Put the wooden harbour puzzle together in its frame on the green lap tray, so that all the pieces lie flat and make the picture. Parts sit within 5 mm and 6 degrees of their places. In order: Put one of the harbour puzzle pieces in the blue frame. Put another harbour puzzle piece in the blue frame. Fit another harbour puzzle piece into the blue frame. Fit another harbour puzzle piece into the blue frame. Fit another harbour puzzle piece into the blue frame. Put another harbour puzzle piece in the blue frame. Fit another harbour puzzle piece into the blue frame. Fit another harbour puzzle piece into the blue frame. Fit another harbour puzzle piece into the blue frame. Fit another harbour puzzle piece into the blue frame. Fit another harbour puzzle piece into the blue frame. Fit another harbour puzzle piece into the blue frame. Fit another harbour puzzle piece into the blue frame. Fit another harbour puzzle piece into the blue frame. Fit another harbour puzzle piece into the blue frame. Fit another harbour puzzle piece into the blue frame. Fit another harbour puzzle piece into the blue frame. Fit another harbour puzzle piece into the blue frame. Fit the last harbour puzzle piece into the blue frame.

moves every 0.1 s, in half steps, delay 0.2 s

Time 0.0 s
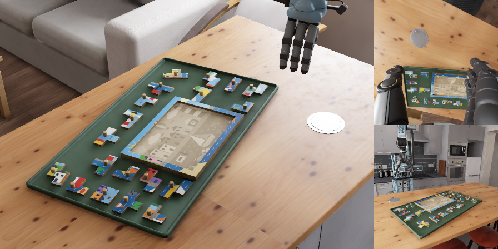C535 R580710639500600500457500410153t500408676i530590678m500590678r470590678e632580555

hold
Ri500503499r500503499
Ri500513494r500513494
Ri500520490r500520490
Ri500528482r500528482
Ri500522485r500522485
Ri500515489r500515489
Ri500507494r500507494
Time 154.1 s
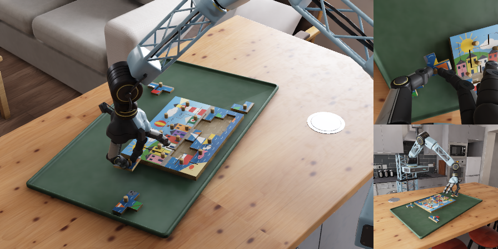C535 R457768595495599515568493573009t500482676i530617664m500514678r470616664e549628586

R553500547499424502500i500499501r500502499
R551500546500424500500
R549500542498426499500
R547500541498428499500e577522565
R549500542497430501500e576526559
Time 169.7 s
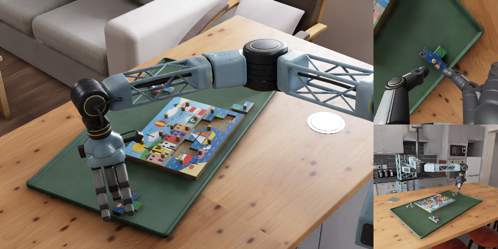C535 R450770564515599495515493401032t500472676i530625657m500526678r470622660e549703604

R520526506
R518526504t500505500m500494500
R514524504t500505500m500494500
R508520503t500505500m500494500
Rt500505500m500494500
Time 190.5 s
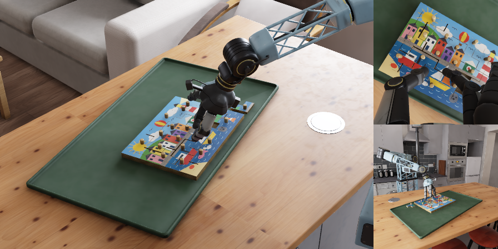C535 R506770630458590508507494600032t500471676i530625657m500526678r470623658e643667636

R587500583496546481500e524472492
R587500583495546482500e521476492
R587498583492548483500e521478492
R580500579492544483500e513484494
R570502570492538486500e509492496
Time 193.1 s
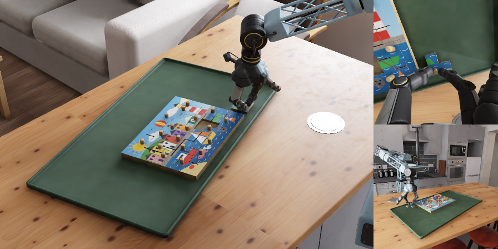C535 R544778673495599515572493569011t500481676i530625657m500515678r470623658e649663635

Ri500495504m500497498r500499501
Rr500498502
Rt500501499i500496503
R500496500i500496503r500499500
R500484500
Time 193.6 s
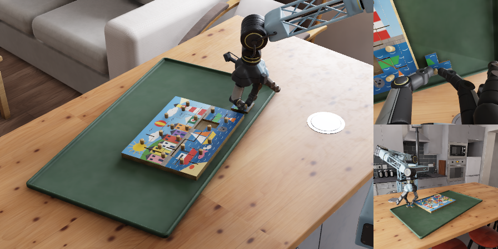C535 R544778674495599515572493569009t500483676i530620661m500514678r470621661e649663635

R500472500
R498464496500506500500i500498502r500497503
R494462494500514500500e498480496
R488470493500528500500e484486499
R482482491498546499500r500501499
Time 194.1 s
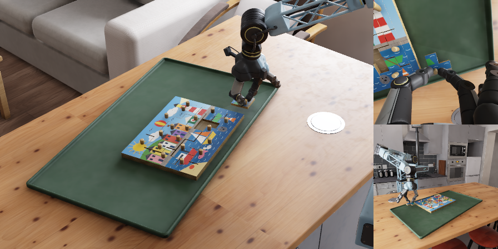C535 R544772673495599515574493567009t500482676i530617663m500514678r470619662e650660634

R475492487498562499500
R469498481500572500500
R468500480500580500500e440494502
R467500482500584500500e440500502
R467500482498584499500e438502501
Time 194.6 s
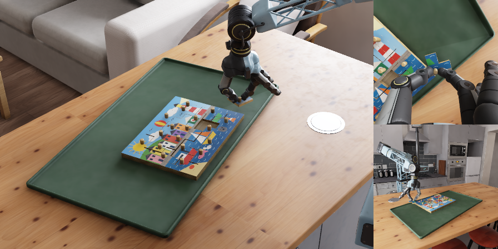C535 R538768670503599515597494522009t500482676i530616664m500514678r470616664e641656634

R466500479498586499500e439500500
R468500480501588498500e442502499
R467500482501588498500
R467500482500586500500
R467500482500586500500
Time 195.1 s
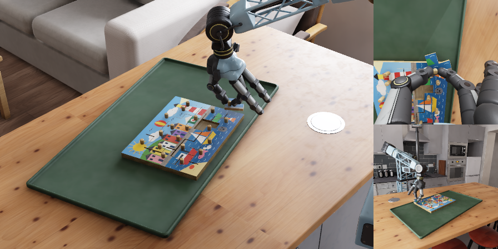C535 R529768665513599509584494446009t500482676i530616664m500514678r470616664e626656634

R467500482500586500500
R467500482498588499500e469510497
R467498482497588501500
R471500482500586500500
R469498481500586500500
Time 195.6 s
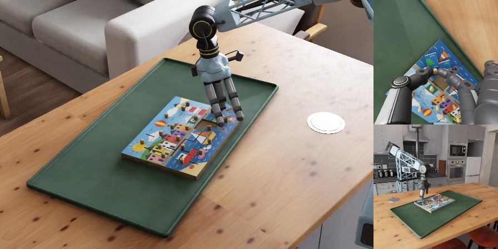C535 R521769659515599496519493402009t500482676i530616664m500514678r470616664e614657633

R469500481500586500500
R473500483500578500500e494500499
R476500485500566500500e498500499
R483502489499550502500e498496499
R488506493499534502500e498496499
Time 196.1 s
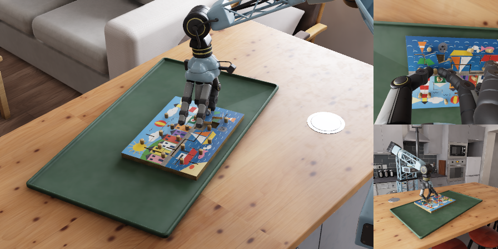C535 R513769655509599487447494416009t500482676i530616664m500514678r470616664e609657632

R494512494500518500500
R498516496500510500500
R498514499
R500508500
hold
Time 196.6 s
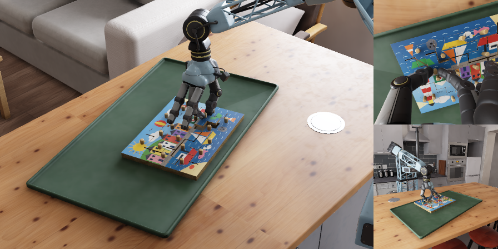C535 R510771653505599486428494431009t500482676i530616664m500514678r470616664e608657632

hold
R500500500
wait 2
R500504500500502500500
R500506500
R500508500
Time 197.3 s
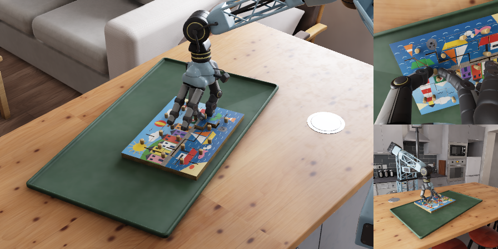C535 R510772653505599486429493430009t500482676i530616664m500514678r470616664e608657632

R500508500
R498506499
R498504499
hold
R503502499
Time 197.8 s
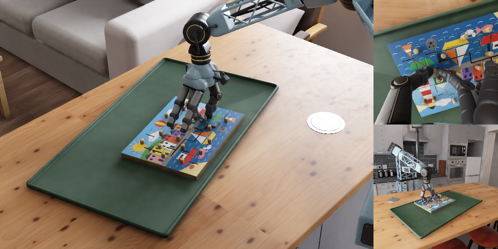C535 R510774653505599485428493431009t500482676i530616664m500514678r470616664e608658633

hold
R503502499
R500504500
R500506500
R498506499
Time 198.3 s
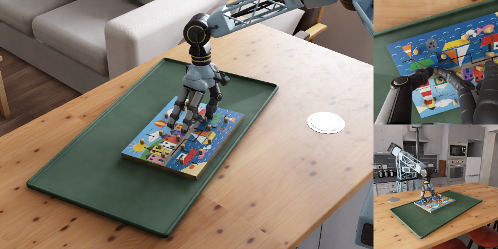C535 R510775653505599485428493431009t500482676i530616664m500514678r470616664e608659633

R500506500
R500506500
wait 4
R500502500498500499500m500499500r500502499
R500500500t500500501m500499500r500501500
Rt500499500m500501500
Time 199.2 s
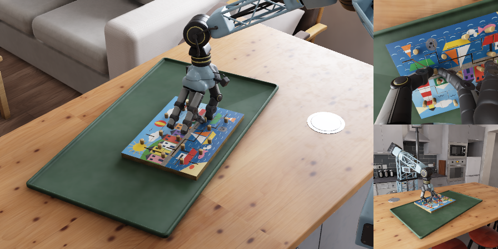C535 R510775653505599486428494431009t500483675i530616664m500515678r470616664e607659633

R501498498
Rt500498500m500501500r500499501
R500500500t500498500m500502500
Rt500495500i500501500m500505500
Rt500491500i500504496m500509500r500505496
